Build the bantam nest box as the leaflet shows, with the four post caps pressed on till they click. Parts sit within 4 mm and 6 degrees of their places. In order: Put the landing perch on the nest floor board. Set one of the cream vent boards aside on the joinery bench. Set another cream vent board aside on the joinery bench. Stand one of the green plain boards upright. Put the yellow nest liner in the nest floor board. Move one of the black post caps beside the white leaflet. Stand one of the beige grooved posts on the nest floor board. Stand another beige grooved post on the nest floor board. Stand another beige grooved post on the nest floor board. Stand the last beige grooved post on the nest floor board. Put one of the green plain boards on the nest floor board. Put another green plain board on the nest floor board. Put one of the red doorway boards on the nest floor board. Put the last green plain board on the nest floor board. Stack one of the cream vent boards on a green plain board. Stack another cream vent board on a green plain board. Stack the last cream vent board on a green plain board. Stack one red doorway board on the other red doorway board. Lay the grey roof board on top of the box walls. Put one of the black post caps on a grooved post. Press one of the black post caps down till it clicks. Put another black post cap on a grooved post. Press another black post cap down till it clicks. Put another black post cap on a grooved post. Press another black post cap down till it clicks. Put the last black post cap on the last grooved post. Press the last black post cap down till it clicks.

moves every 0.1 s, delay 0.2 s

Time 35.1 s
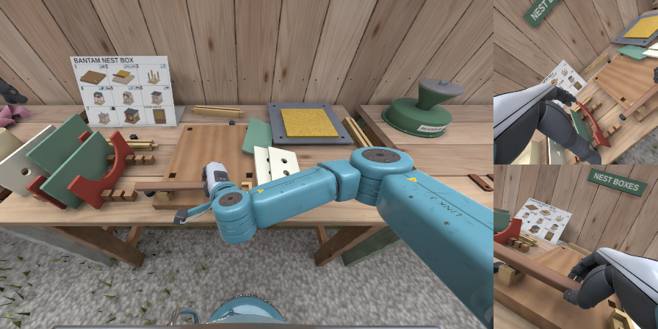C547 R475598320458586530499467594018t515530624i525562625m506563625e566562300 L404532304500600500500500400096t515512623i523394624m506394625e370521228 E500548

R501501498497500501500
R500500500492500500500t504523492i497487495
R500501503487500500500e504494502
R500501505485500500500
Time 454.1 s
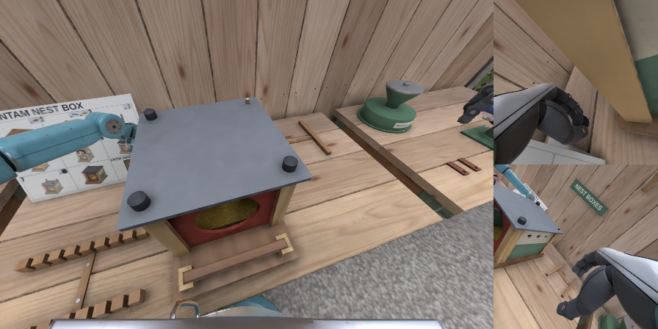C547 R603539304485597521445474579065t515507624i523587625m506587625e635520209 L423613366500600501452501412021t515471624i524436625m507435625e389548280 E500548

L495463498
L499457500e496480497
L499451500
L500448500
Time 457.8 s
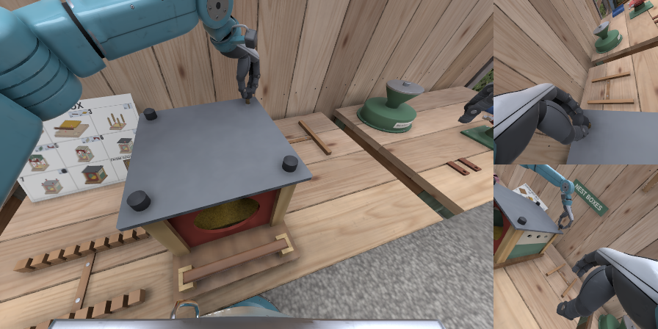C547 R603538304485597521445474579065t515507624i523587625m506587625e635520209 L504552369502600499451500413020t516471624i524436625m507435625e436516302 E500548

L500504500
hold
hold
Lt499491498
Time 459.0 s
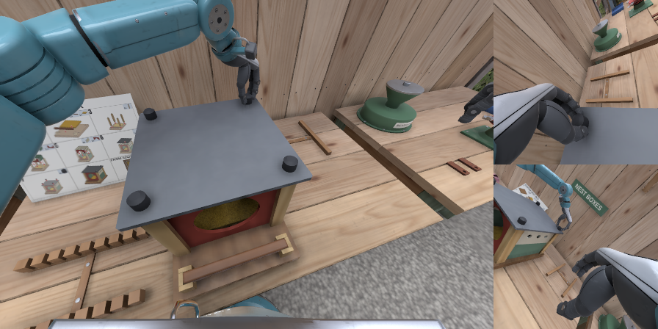C547 R603539304485597521445474579065t515507624i523587625m506587625e635520209 L504556368502600499451500413021t515472624i524436625m507435625e435518302 E500548

Lt500502500i500497500m500498500
Lt500505500i500494500m500494500
hold
hold
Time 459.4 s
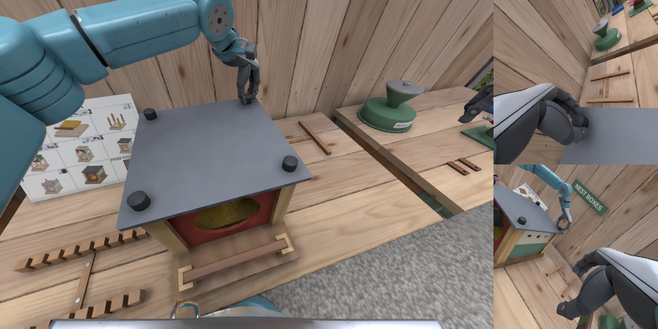C547 R603538304485597521445474579065t515507624i523587625m506587625e635520209 L504557368502600499451500413027t514474624i524432625m507432626e435518302 E500548

Lt501502500
L500498500t501501500
L500490501
L501481503
L506485511
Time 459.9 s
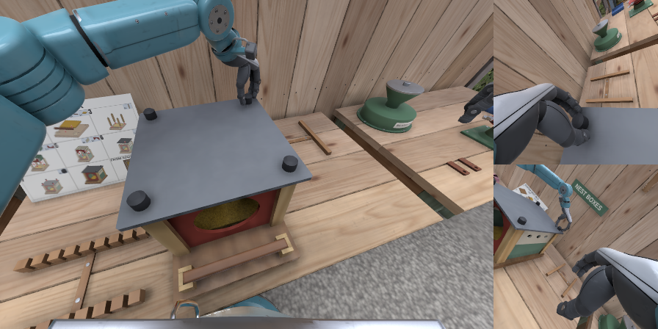C547 R603538304485597521445474579065t515507624i523587625m506587625e635520209 L504556368502600499451500413035t515478624i524428625m507427626e435518302 E500548

L511495519
L509506515
L504512506e507504502
L499516501e497503502
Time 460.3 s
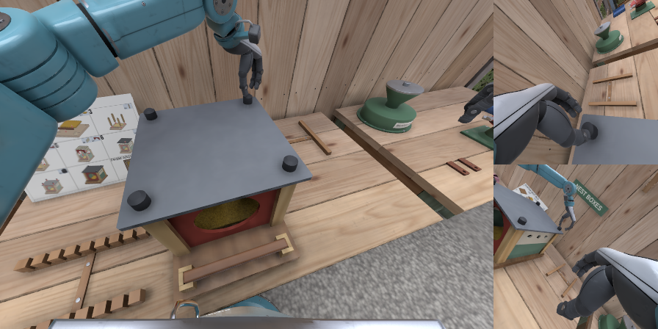C547 R603538304485597521445474579065t515507624i523587625m506587625e635520209 L506551373502600499451500413036t515478624i524428625m507427626e443517302 E500548

L499519501
L500519502t500498500
L500519503
Lt501499501
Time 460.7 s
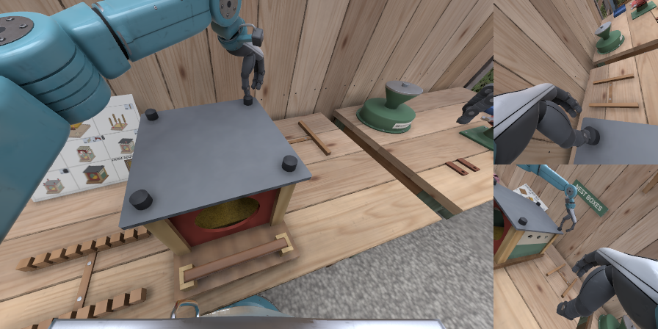C547 R603539304485597521445474579065t515507624i523587625m506587625e635521210 L507552375502600499451501413036t515479624i524428625m507427626e445517303 E500548

hold
hold
L500510503
L499502502
L497498496t501500501
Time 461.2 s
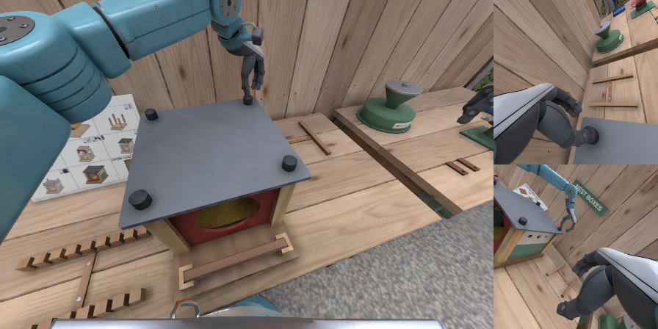C547 R603539304485597521445474579065t515507624i523587625m506587625e635521210 L507552374502600498451499413036t514478624i524428625m507427626e445517303 E500548

L493497488
L491501486
L493507488
L497514494t500501500
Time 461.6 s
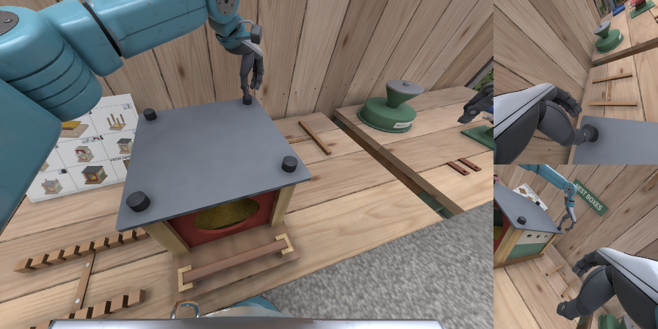C547 R603539304485597521445474579065t515507624i523587625m506587625e635520209 L506551371501600499451499413035t515478625i524428625m507427626e441516302 E500548

L499515498
L500510500
hold
hold
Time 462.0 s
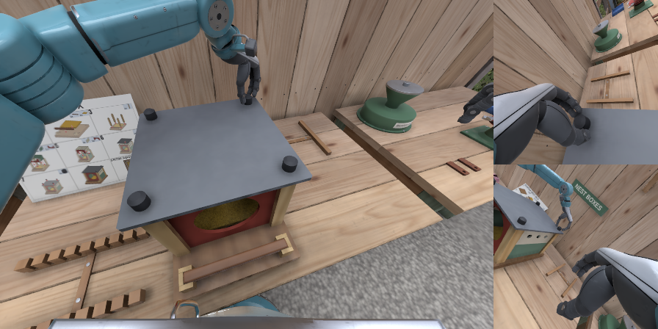C547 R603539304485597521445474579065t515507624i523587625m506587625e635521209 L504556368502600499451500413036t515479625i524428625m507427626e435517302 E500548

Lt500496500i500503500m500503500
Lt500493500i500505500m500506500
Li500505500
Lt500494500i500505500m500506500
Lt500494500i500505500m500506500
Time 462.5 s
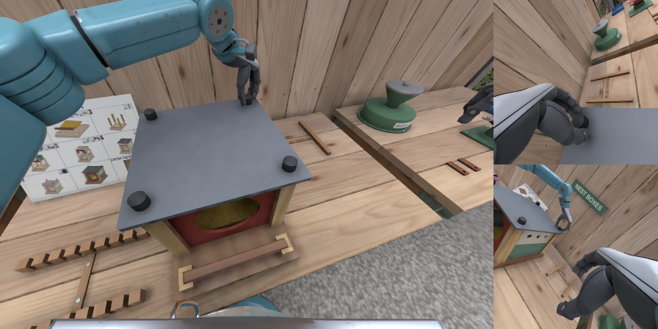C547 R603539304485597521445474579065t515507624i523587625m506587625e635521209 L504557369502600499451500413030t515476625i524431625m507430626e435518302 E500548

Lt500499500i500505500m500501500
Lt500496498i500501499m500502498
Lt500490497i499503499m499505498
Lt501485496i499505498m499507497
Lt501486496i499506498
